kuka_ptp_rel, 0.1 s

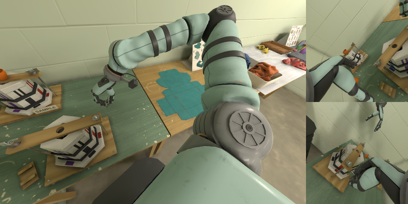R joints 109 76 -97 126 118 -43 5, 412 -108 233, 0 -1 -100, 32 95 -1, 10, tips 13 28 104, 17 51 105, 4 49 105. L joints 74 101 -44 131 114 -77 59, 421 264 323, 0 0 -100, -94 33 0, 81, tips 13 11 103, 18 -88 105, 3 -90 105. Torso joints 231. Base. Head -42 46. Camera 124 -54 569, 41 -47 -78, -66 -74 10

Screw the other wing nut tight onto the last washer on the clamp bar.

R: PTP_REL {A1 1.28, A2 -2.97, A3 0.34, A4 -0.39, A5 -1.21, A6 0.10, A7 3.00}
R: GRIP(0.0)
R: SET_thumb({thumb_x 0.0, thumb_y 1.0, thumb_z -0.5})
L: GRIP(80.3)
